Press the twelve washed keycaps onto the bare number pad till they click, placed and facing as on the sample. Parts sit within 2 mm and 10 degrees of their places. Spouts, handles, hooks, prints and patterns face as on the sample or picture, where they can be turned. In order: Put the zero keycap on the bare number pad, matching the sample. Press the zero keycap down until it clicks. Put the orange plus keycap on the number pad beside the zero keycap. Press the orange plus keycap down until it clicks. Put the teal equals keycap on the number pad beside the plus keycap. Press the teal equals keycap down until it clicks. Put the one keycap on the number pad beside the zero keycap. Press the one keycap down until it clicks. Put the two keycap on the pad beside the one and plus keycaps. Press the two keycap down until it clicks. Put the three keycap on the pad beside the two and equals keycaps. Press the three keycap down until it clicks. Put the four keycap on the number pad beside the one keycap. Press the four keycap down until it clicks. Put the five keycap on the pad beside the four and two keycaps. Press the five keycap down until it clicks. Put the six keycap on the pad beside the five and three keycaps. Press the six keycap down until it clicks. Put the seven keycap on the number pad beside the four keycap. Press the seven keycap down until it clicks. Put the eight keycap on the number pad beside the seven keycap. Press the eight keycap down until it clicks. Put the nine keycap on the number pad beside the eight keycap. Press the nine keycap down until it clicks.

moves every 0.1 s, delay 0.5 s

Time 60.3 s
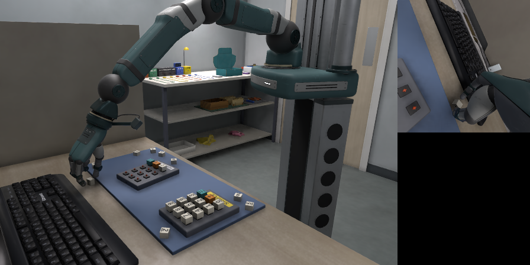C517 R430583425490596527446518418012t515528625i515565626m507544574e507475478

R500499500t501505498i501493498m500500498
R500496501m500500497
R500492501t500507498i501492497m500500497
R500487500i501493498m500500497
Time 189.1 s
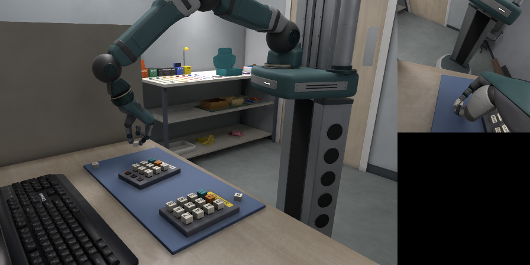C517 R453571464471594518596528509005t515532624i516560625m507544567e505466486

R504500469493547515500
R504500470490548513500
R504500470487549511500
R504500470485549509500
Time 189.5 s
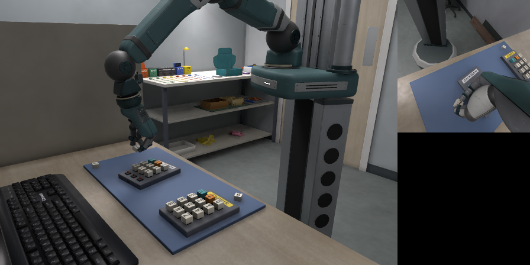C517 R457571451463582544572555458005t515532624i516560625m507544566e511461480

R505500471483548507500
R505501473481547505500
R504501477481541503500
R504503481483533501500
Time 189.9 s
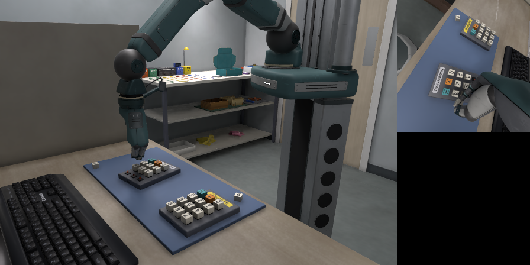C517 R459571437485583554507556417005t515532624i516560625m507544566e516457476

R503505487488522500500
R502506492493513500500
R501504496496506500500
hold
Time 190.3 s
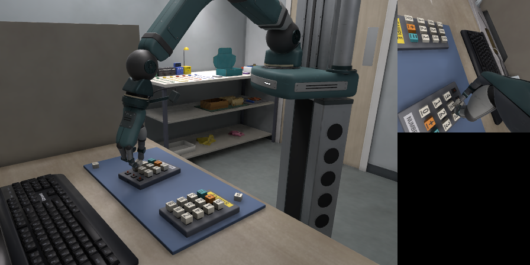C517 R462571424509594533447532421005t515532624i516560625m507544566e519454476

hold
R500500501
hold
hold
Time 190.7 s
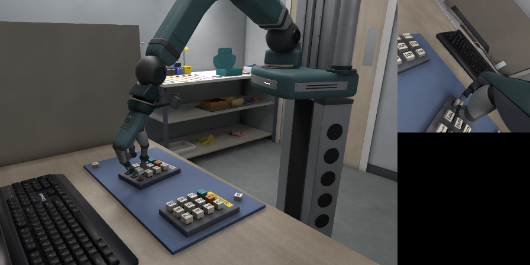C517 R463573420515597518431523432005t515532624i516560625m507544566e519454475

hold
R500502501500501499500
R500504502
R500506502
R500506501
R500506500
R500505500
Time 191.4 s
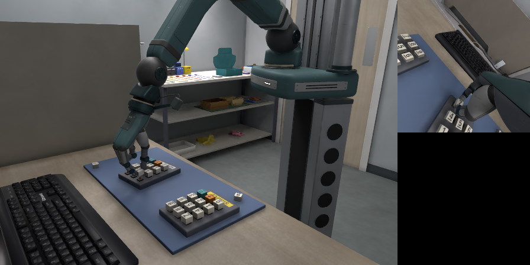C517 R463574420515597517430523432005t515532624i516560625m507544566e519454475

hold
hold
R500501500
hold
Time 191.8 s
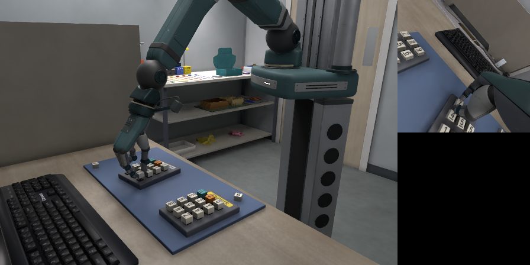C517 R463576420516597517430523433005t515532624i516560625m507544566e519455475

R499501500
hold
R500500500500500500500
hold
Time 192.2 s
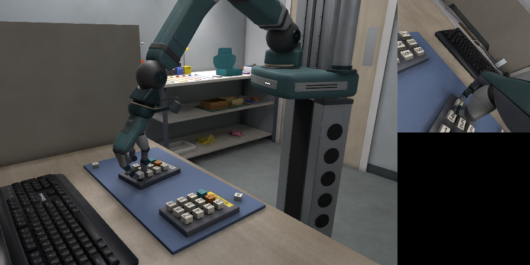C517 R463576420516597518430524433005t515532624i516560625m507544566e519455475

hold
hold
Rt501505499
Rt500502500i500498500
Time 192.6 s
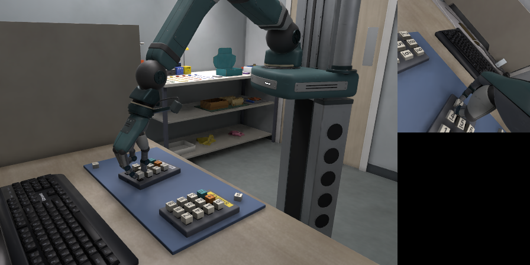C517 R463576420516597518430524433005t515532624i516560625m507544566e519455475

Rt500499500i500501500
Rt500497500i500503500
Rt500496500i500504500
hold
Rt500499500m500500502
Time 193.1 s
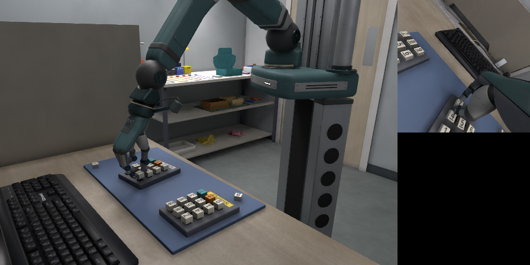C517 R463576420516597518430524433006t515532625i516560626m507544566e519455475

Rm500501503
Rm500501504
hold
R500500501
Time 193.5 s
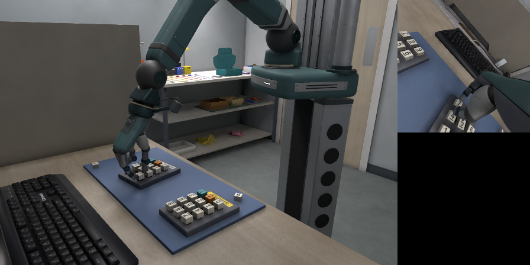C517 R463576420516597518430524433011t515528625i516564626m507544566e519455475

R500496501m500500502
R500493501
R500494500
Rm499500501
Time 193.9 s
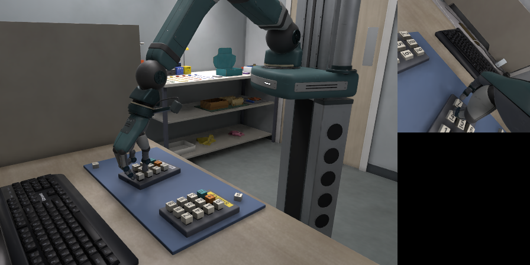C517 R463576420516597518430524433012t515528625i516565626m507545570e519455475

hold
Rm500499501
hold
R497499498497500504500m500499501
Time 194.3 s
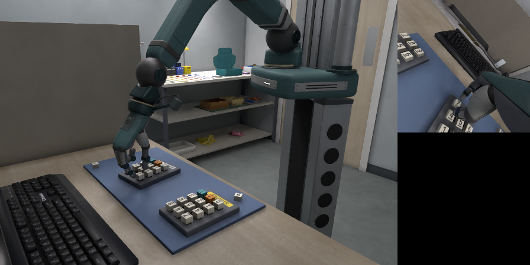C517 R463574420516597518430524433012t515528625i516565626m507545572e519454475

R494499495493500508500m500499501
R493500494491499510500
R493501494492499510500m500500501
R495504496494500507500
R498509499
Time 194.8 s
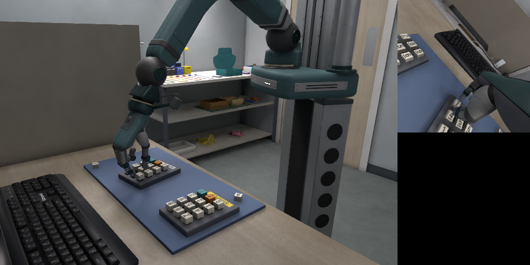C517 R463574420514598516429521432011t515528625i516565626m506544573e519453475

R499511500
R500515501t501501500
R500517501
Rt501503500
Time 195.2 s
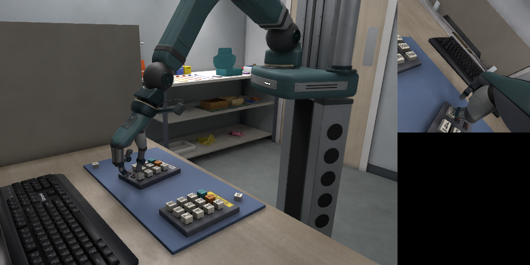C517 R460574417502600506428506430011t515528625i516565626m506543574e520453475

R501513502
R501507502t501504500
R501500501
R500495501
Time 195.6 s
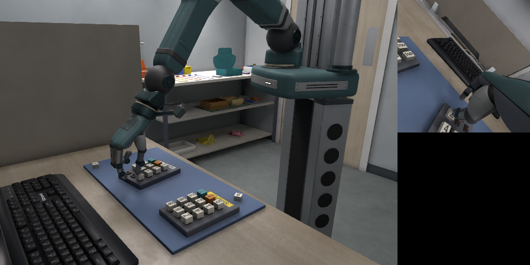C517 R459575417501600504428503431013t514527624i516565626m506544574e519454475

R500493500
Rt500499500
hold
hold
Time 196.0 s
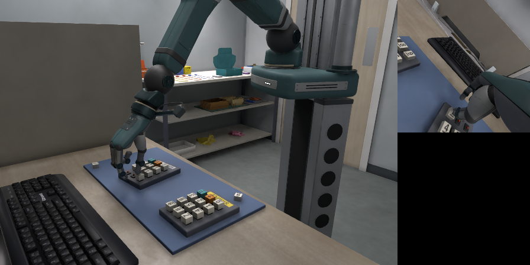C517 R459575417502600505428505431011t515529625i516565626m506544574e519454475

hold
hold
Rt500498500i499502500
hold
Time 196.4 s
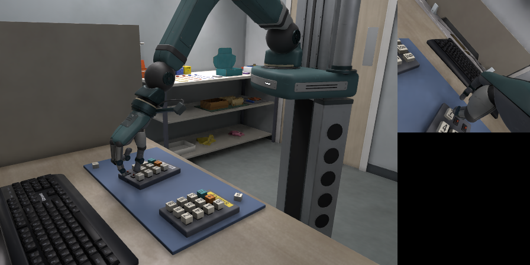C517 R459573417501600505428504431010t515529624i516565626m506544574e520452476

Rt500498500
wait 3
R498499502
R495496505500501500500
R488495510501503499500
R480496518501505498500
R471498526501508498500
R462498533501510497500
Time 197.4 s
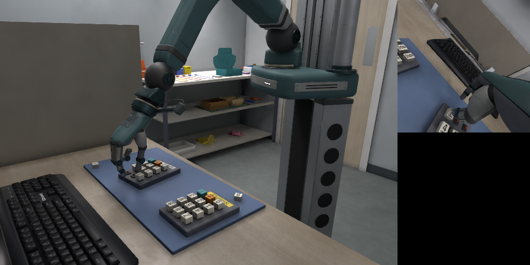C517 R459573417501600505428504431014t515527624i515567626m506544575e520452476

R457499538501512496500
R455500540501512496500
R458501539501510497500
R464502533501509498500
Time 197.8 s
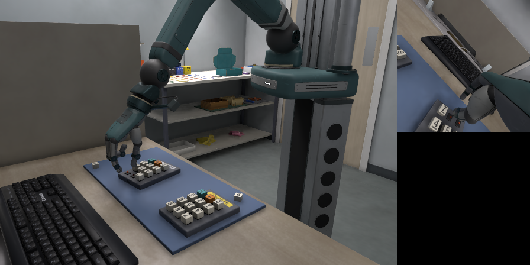C517 R453571423503600506424506435014t515527624i515567626m506544575e517452480

R473507526501507498500
R482515517501504499500
R490520510500502500500
R496518504500501500500
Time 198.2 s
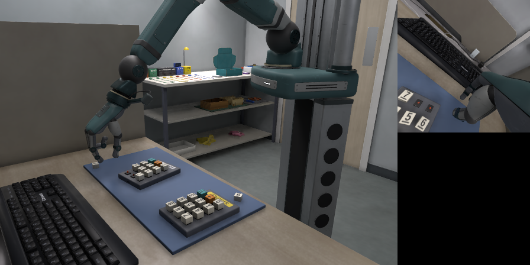C517 R436571438509599506415511449014t515527624i515567626m506544575e509457487

R499513502
R500510501
R500506500
R500503500
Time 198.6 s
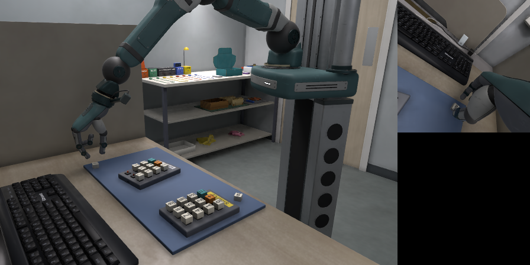C517 R426576447513599506411514456014t515527624i515567626m506544575e504464490

hold
hold
hold
hold
